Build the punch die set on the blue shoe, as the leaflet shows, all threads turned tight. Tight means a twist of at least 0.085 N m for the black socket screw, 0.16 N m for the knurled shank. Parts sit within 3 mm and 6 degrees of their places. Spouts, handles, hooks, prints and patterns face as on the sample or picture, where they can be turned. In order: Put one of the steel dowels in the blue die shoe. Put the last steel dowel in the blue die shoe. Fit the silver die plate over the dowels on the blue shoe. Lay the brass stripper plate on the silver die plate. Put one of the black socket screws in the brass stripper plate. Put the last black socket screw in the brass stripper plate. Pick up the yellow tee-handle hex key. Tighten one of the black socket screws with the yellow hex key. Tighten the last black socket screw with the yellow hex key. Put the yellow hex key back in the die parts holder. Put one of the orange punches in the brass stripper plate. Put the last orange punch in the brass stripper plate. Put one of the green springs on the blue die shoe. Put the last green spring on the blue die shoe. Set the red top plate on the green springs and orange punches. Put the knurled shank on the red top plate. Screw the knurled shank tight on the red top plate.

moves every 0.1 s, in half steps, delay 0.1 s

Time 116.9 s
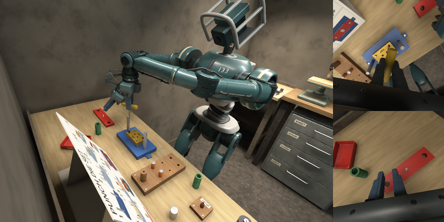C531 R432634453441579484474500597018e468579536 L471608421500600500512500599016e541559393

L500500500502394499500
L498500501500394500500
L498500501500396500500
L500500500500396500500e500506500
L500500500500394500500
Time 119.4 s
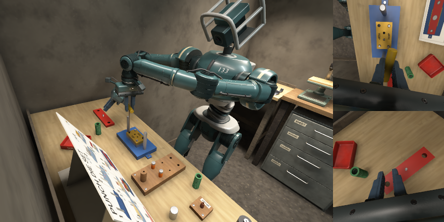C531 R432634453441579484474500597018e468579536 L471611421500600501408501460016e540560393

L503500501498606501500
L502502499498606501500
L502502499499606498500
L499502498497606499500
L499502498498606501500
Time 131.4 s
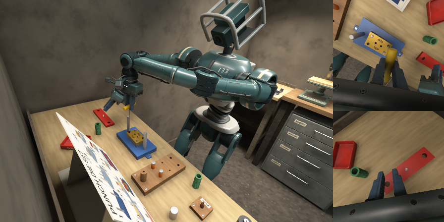C531 R432634453441579484474500597018e468579536 L471609422501600500411501545016e540559394

L499500498501390502500
L499500498502398499500
L500500500502436499500
L501500502500476500500
hold
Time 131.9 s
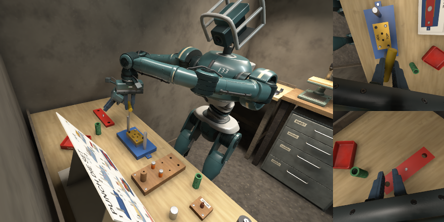C531 R432634453441579484474500597018e468579536 L471609421500600501405501468016e541558393

hold
L500502500
L500506500
L499512498
L499514498
hold
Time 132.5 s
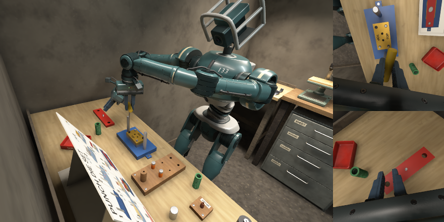C531 R432634453441579484474500597018e468579536 L471611421500600500405501468016e541559393

L500502500
hold
hold
L500502500500544500500
L502502499500590500500
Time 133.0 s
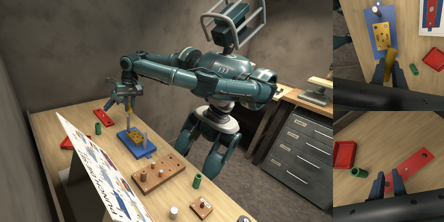C531 R432634453441579484474500597018e468579536 L471612421500600501404501471016e541559393

L502502499500610500500
L500502500498610501500
L500502500498610501500
L500502500498610501500
L502502499498612501500
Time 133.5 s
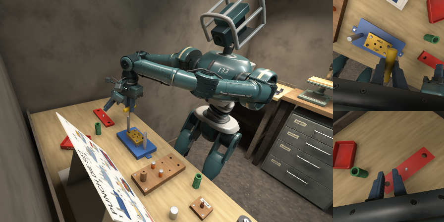C531 R432634453441579484474500597018e468579536 L471612421500600501424500565016e541560393

L502502499498612501500
L499502498498610501500
L499502498499610498500
L499502498500610500500
L499502498498610501500
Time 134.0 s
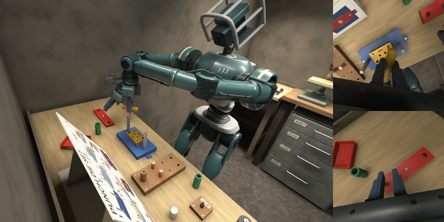C531 R432634453441579484474500597018e468579536 L471612421500600500525500597016e541561392

L499502498498612501500
L499502498498612501500
L499502498500610500500
L497502499500610500500
L497502499500610500500
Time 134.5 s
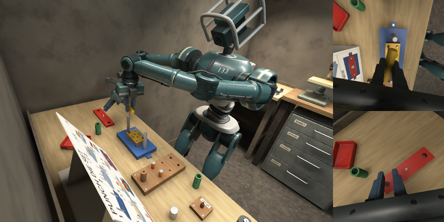C531 R432634453441579484474500597018e468579536 L471612421500600501592500539016e541561392

L497502499500610500500
L497502499500610500500
L498502501498612501500
L498502501498612501500
L498502501500610500500
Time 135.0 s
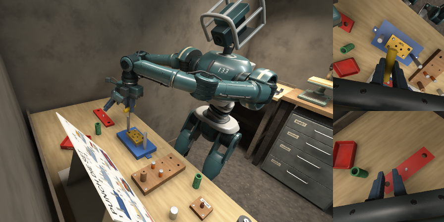C531 R432634453440579484474500597018e468579536 L471612421500600500581500441016e541562392

L498502501500610500500
L498502501500612500500
L498502501500612500500
L499500503500602500500
L501494502500556500500
